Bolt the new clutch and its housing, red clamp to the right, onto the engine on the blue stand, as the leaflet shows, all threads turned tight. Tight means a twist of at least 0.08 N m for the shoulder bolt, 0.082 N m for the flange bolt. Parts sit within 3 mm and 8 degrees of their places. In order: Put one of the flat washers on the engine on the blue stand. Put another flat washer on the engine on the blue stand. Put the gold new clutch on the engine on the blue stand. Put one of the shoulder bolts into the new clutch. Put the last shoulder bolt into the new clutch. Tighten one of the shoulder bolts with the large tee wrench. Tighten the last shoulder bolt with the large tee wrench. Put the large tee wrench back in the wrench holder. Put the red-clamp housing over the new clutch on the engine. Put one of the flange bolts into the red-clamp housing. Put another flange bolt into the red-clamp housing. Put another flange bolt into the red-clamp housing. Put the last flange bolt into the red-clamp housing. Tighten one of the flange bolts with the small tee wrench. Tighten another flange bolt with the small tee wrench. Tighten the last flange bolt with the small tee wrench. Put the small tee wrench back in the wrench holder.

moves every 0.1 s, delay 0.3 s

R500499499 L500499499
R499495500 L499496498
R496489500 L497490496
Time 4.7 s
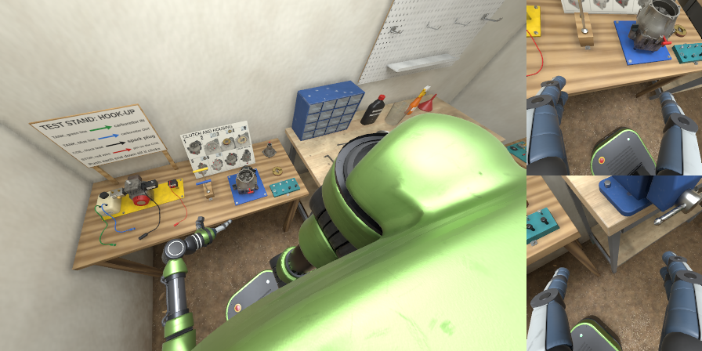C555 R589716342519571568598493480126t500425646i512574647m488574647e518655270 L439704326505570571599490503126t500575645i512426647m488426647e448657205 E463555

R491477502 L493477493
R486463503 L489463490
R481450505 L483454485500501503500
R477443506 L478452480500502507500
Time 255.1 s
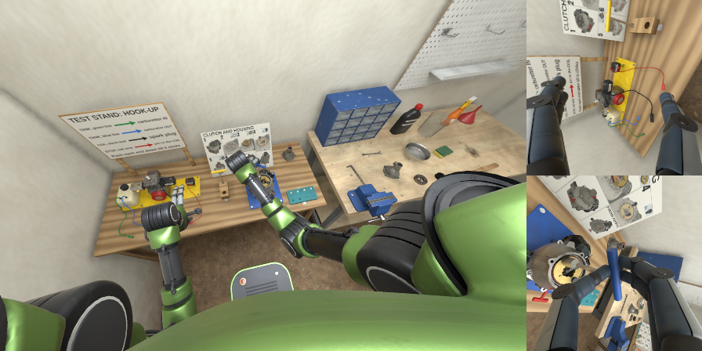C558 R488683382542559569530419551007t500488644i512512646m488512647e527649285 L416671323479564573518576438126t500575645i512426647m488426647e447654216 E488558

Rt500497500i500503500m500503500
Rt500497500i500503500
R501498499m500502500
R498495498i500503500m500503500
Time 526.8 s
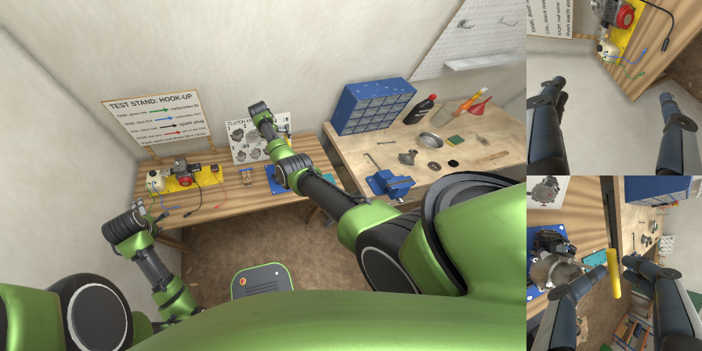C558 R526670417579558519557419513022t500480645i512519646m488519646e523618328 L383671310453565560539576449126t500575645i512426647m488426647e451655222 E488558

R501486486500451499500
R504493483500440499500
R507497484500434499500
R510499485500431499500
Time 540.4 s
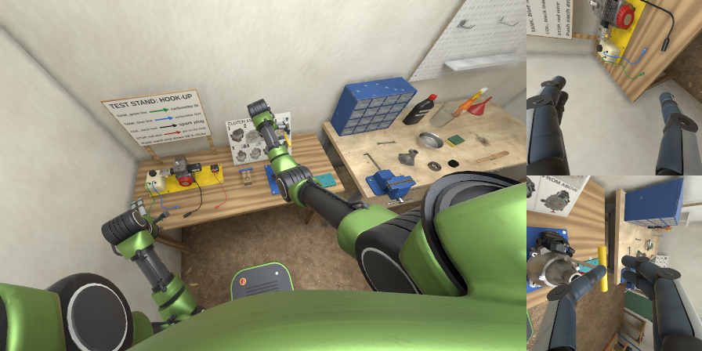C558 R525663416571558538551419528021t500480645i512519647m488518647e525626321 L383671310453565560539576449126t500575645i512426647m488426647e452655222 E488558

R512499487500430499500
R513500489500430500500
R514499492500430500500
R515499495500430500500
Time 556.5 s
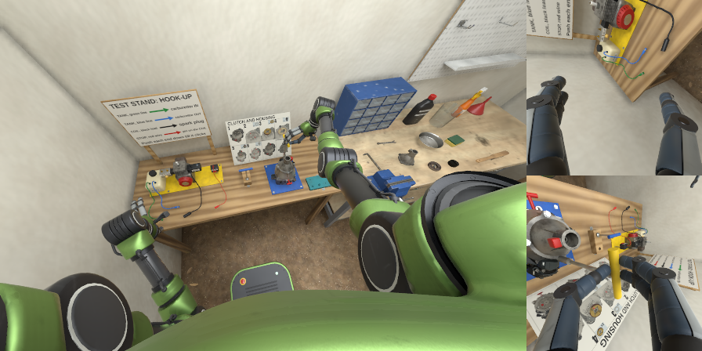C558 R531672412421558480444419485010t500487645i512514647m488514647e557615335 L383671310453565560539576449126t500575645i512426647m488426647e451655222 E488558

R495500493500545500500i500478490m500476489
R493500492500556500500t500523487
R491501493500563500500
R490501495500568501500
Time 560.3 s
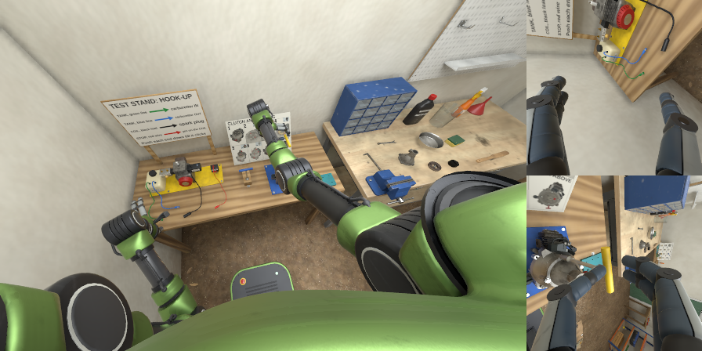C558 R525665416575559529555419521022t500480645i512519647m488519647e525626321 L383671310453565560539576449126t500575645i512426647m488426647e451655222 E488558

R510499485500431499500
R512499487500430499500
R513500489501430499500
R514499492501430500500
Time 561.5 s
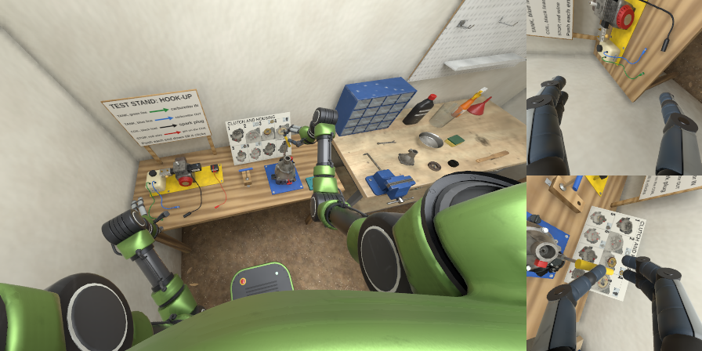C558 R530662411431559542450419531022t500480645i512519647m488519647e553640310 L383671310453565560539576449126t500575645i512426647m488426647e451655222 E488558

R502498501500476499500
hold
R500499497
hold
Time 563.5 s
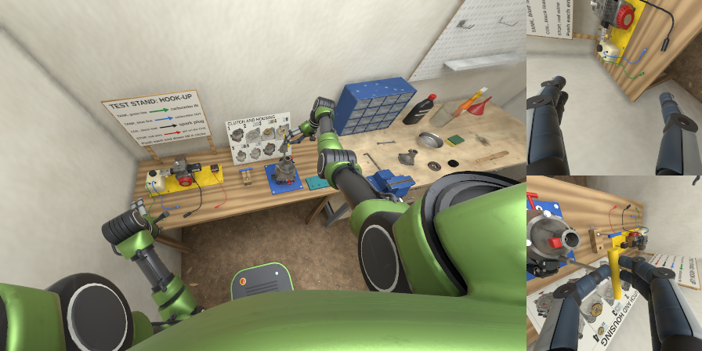C558 R531673412421559482442419486009t500488645i512513646m488513647e557617334 L383671310453565560539576449126t500575645i512426647m488426647e451655222 E488558

R491501493500563501500
R490501495500568501500
R489501498500570501500
R490501500500571501500
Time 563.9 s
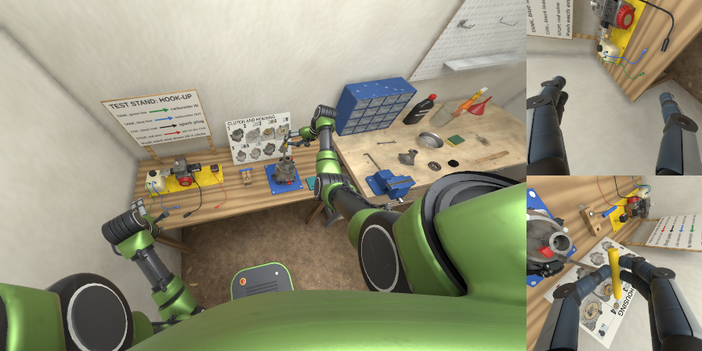C558 R529673411421559518442419512007t500489644i512513646m488513647e555634318 L383671310453565560539576449126t500575645i512426647m488426647e451655222 E488558

R491501502500571500500
R492500504501571500500
R494500506501571500500
R495500507501571501500
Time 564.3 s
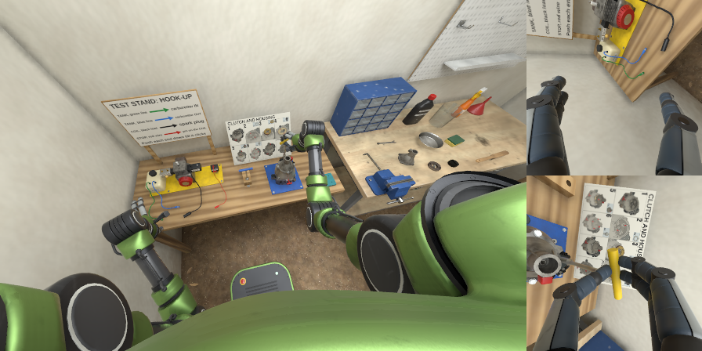C558 R527673413458559569468419550007t500489644i512513646m488513647e548646299 L383671310453565560539576449126t500575645i512426647m488426647e451655223 E488558

R497501507501571501500
R498500507501568501500
R500500507500565500500
R502500506500559500500t500522488m500476488
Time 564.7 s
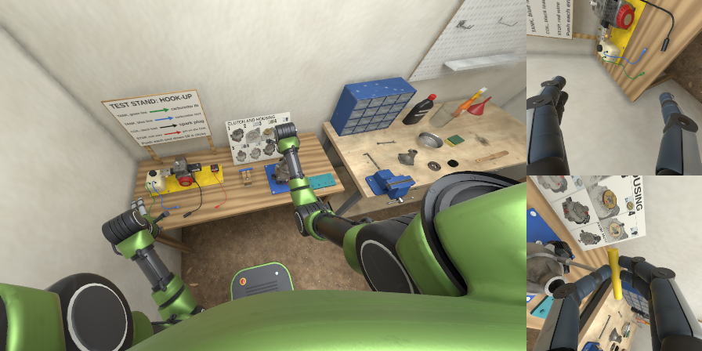C558 R526673416530558576521419554007t500489644i512513646m488513647e535642304 L383671311453565560539576449126t500575645i512426647m488426647e451655223 E488558

R503500504500548501500
R503499502501534501500t500514494i500486495m500485494
R503499500500519501500t500502499i500498499m500497499
Rt500499500i500501500m500501500
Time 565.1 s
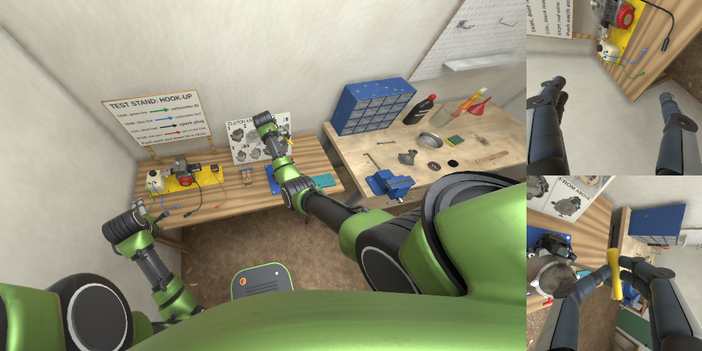C558 R527673418571557541549418529007t500489644i512513646m488513647e527629319 L383671310453565560539576449126t500575645i512426647m488426647e451655222 E488558

Rt500498500i500503500m500502500
Rt500497500i500503500m500503500
Rt500497500i500503500m500503500
hold
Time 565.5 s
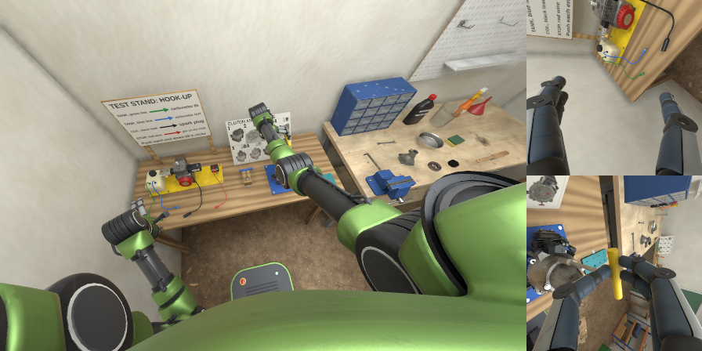C558 R528673418580557518556418513010t500487644i512514647m488514647e523617329 L383671310453565560539576449126t500575645i512426647m488426647e451655222 E488558

Rt500498500i500502500m500502500
Rt500497501
hold
hold
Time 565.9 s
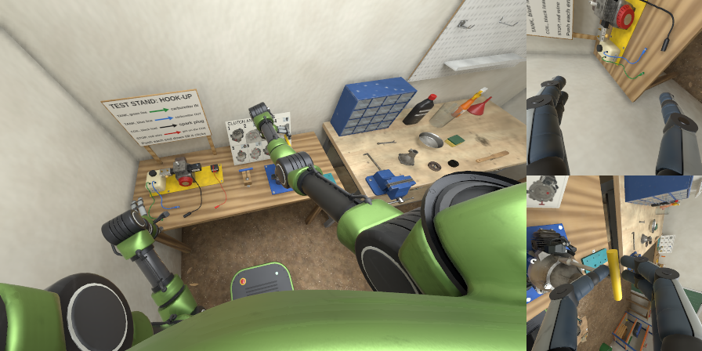C558 R528673418580558517556418513017t500484644i512517647m488518647e523617329 L383671310453565560539576449126t500575645i512426647m488426647e451655222 E488558

Rt500498500
R500499498
Rt500499500
R498496498
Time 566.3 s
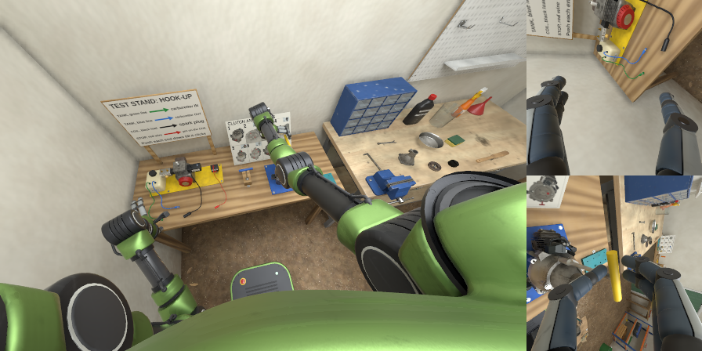C558 R528673418580558518556418513020t500481645i512518647m488519647e523617329 L383671310453565560539576449126t500575645i512426647m488426647e451655222 E488558

R494491497500499500500
R492484496500496500500
R493476494500490500500
R496472493500481500500
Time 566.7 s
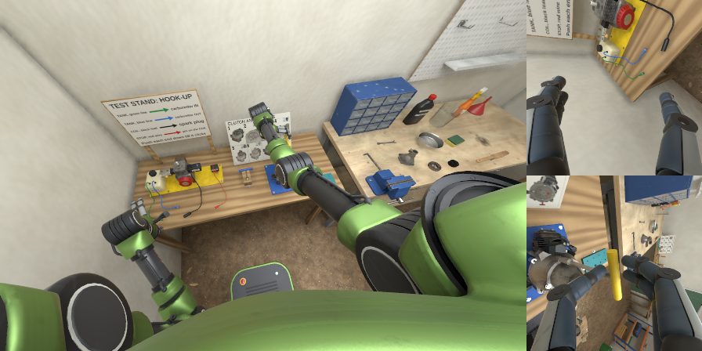C558 R527672418580558518556418513022t500480645i512518647m488519647e523617329 L383671310453565560539576449126t500575645i512426647m488426647e451655222 E488558

R498476490500466500500
R501484487500452500500
R504492484500441500500
R507496483500434499500
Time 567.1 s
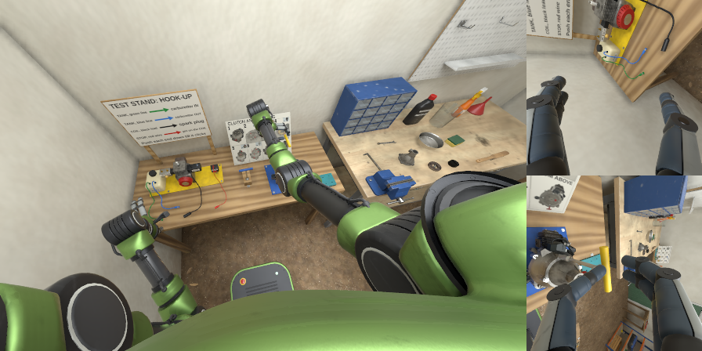C558 R525664416574558533553419524022t500480645i512519647m488519647e525626321 L383671310453565560539576449126t500575645i512426647m488426647e452655222 E488558

R510498484500431499500
R512499487500430499500
R514499490500430499500
R514500492501430499500
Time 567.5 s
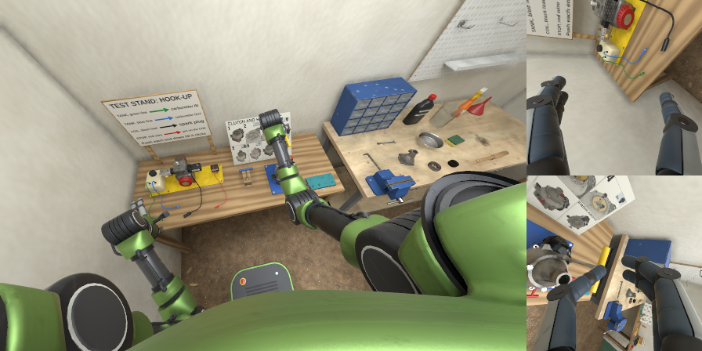C558 R525662413533559574524419554022t500480645i512519647m488519647e535643303 L383671310453565560539576449126t500575645i512426647m488426647e451655222 E488558

R515499495501430500500
R515499498500430500500
R515499501500430500500
R515499504500430500500
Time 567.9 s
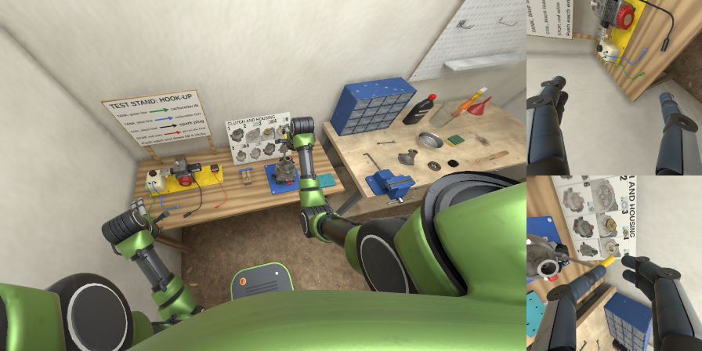C558 R527662411476559577482419556022t500480645i512519647m488519647e544647297 L383671310453565560539576449126t500575645i512426647m488426647e451655222 E488558

R514499506500431500500
R511497507500435500500
R508497506500445499500
R505498504500459499500
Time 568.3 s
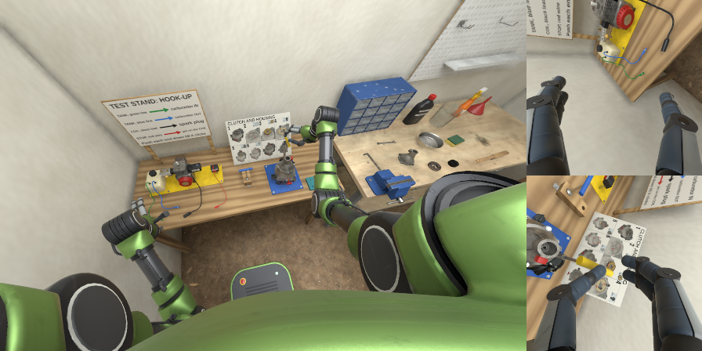C558 R531663411427559535447419525022t500480645i512519647m488519647e553640310 L383671310453565560539576449126t500575645i512426647m488426647e451655222 E488558

R502499501500476499500
hold
hold
hold
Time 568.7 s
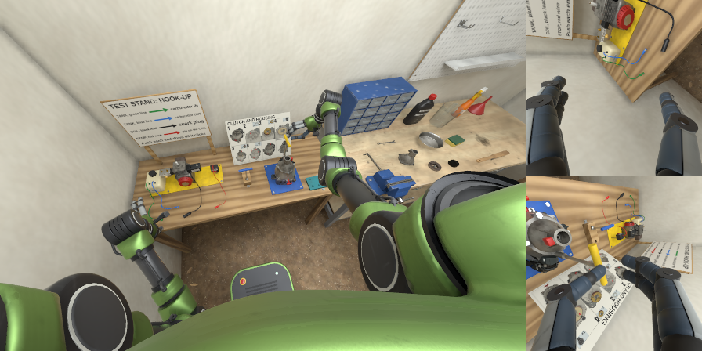C558 R534662412420559485443419489022t500480645i512519647m488519647e558618332 L383671310453565560539576449126t500575645i512426647m488426647e451655221 E488558

R500499498
hold
R500505499500499500500
R500512499
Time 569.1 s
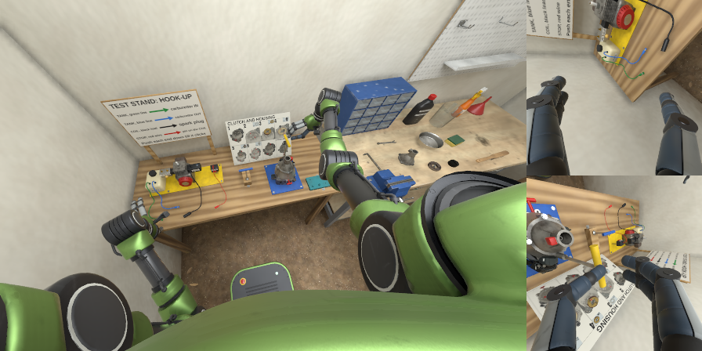C558 R534662412421559483442419487022t500480645i512519647m488519647e558617333 L383671310453565560539576449126t500575645i512426647m488426647e451655222 E488558

R499519499500498500500
R497523498501498500500t500501500i500498500m500497500
R495522497501498500500t500504500i500495500m500494500
R492518497t500504500
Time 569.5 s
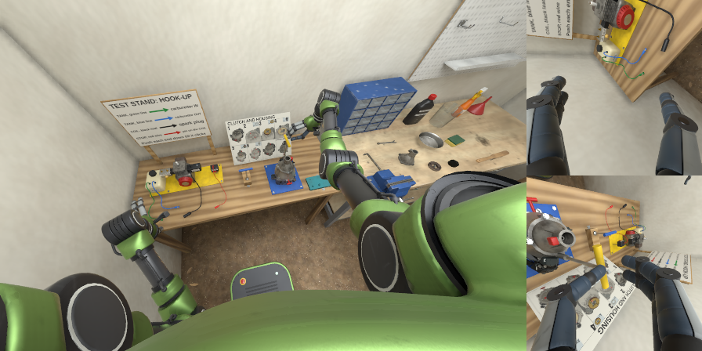C558 R534665412421559482443419487022t500480645i512519647m488519647e558616333 L383671310453565560539576449126t500575645i512426647m488426647e451655222 E488558

R492511497t500504500i500495500m500494500
Rt500504500i500495500m500494499
Rt500504500i500495500m500499499
Rt500502499i500498499m500497499
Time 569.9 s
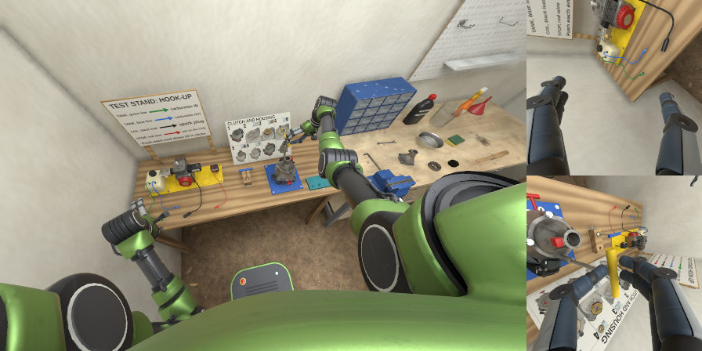C558 R532672412421559480443419485013t500484645i512514647m488513647e557616334 L383671310453565560539576449126t500575645i512426647m488426647e451655222 E488558

R499500498500505500500t500512495i500491496m500489496
R499500497500513500500t500521488i500483491m500480491
R497500495500527500500t500526485i500479489m500477489
R495499494500541500500t500525486i500480490
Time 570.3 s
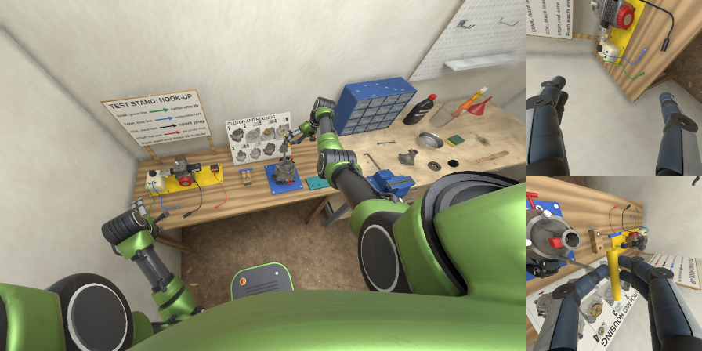C558 R531673412421559481443419486010t500485645i512512647m488512647e557617334 L383671310453565560539576449126t500575645i512426647m488426647e451655222 E488558

R493499492500552500500t500524487
R491499493500561501500
R490499495500566501500
R489499497500569501500
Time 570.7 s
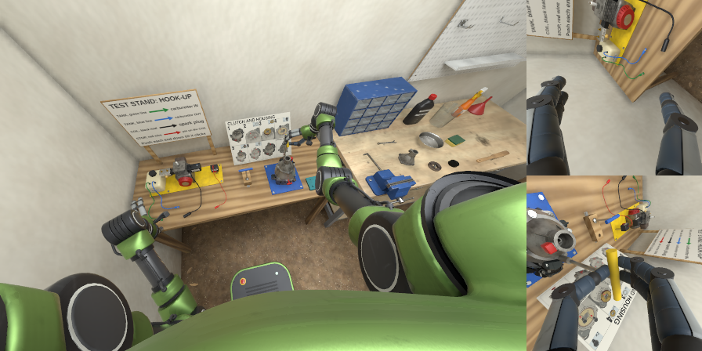C558 R530673411421559514441420510007t500487644i512511646m488511646e555633319 L383671310453565560539576449126t500575645i512426647m488426647e451655222 E488558

R489499500501570501500
R490499502501570501500
R492499504501571501500
R493499505501571501500
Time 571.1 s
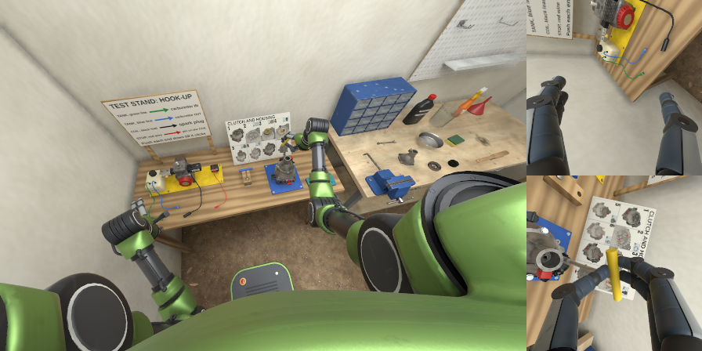C558 R527673412447559561461419544007t500487644i512511646m488511646e550644304 L383671310453565560539576449126t500575645i512426647m488426647e451655222 E488558

R495499506501571500500
R496499508500570500500
R498499508500569501500
R500499507501565501500
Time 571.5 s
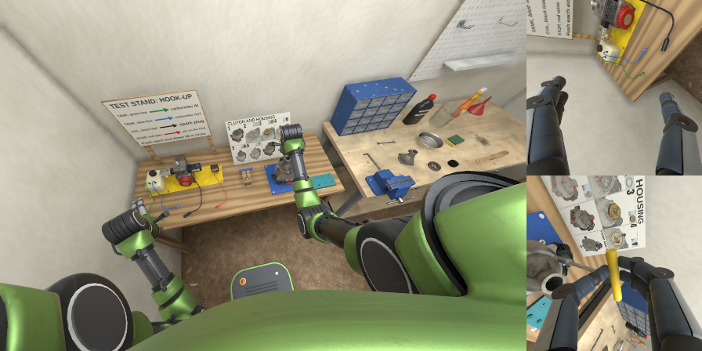C558 R526673415509558581506419558007t500487644i512511646m488511646e542647297 L383671310453565560539576449126t500575645i512426647m488426647e451655222 E488558

R502499506501561501500
R502498504501551500500
R503498503500539501500t500519491i500484493m500481492
R502497500500524501500t500508497i500494498m500493497
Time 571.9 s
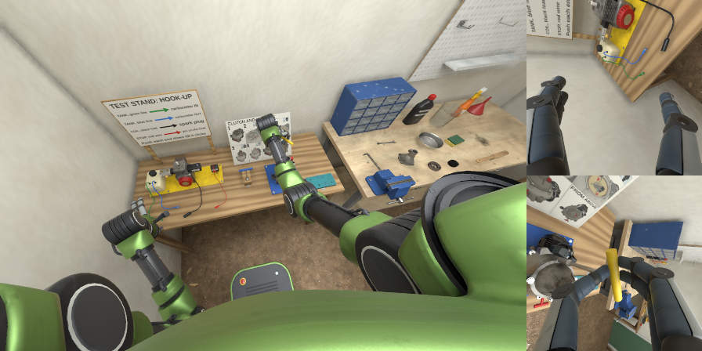C558 R527673417564558550545418536007t500487644i512511646m488512646e530636312 L383671310453565560539576449126t500575645i512426647m488426647e451655222 E488558

Rt500499500i500501500m500501500
Rt500498500i500502500m500502500
Rt500498500i500503500m500503500
Rt500498500i500504500m500503500
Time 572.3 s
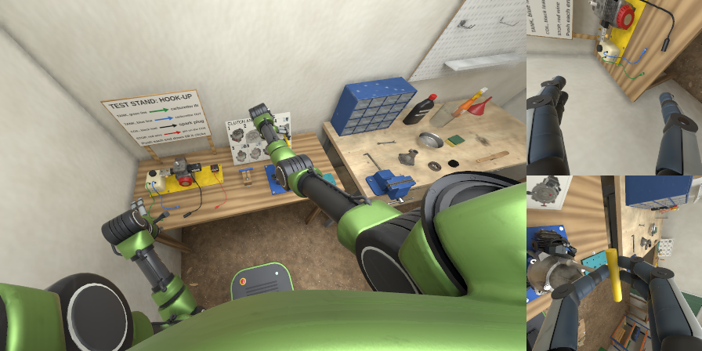C558 R528673417580558519556418513009t500486644i512511646m488512647e524618327 L383671310453565560539576449126t500575645i512426647m488426647e451655221 E488558

R501500499t500499499i500503500
Rt500499500i500503500m500504500
Rt500499500i500503500
Rt500498501
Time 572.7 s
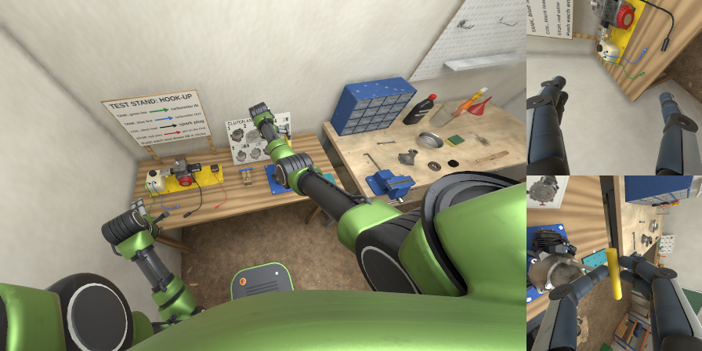C558 R528673418579558518557419512015t500483645i512515646m488515647e523617329 L383671310453565560539576449126t500575645i512426647m488426647e451655222 E488558

hold
Rt500498501
hold
R500498498
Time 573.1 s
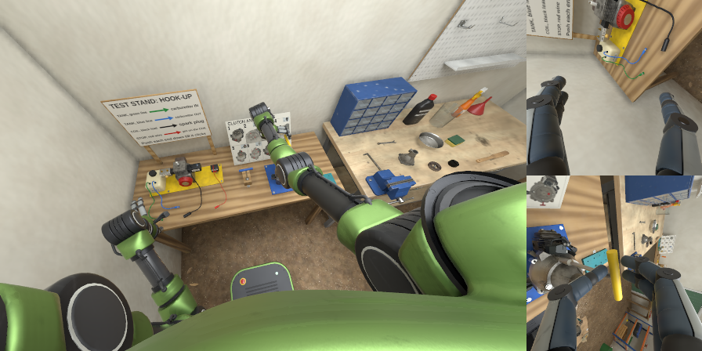C558 R528673418579558518557419513020t500481645i512518646m488518647e523617329 L383671310453565560539576449126t500575645i512426647m488426647e451655222 E488558

R499497498
R496493497500499500500i500501501
R493487496500498500500
R492479495500493500500
R494472495500486500500
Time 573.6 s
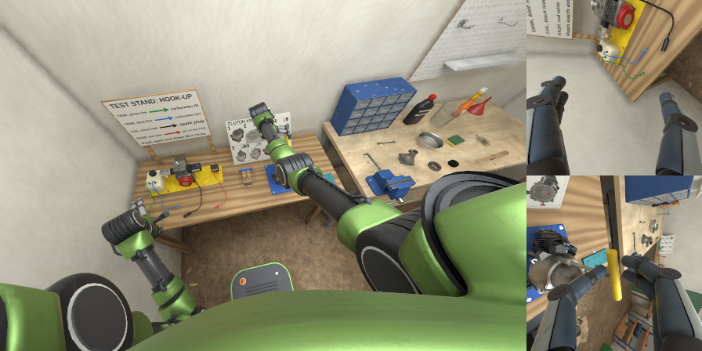C558 R528673418579558518557419513021t500480645i512518646m488519647e523617329 L383671310453565560539576449126t500575645i512426647m488426647e451655222 E488558

R497474491500472500500
R500481488500457500500
R503490485500444499500
R506495484500436499500
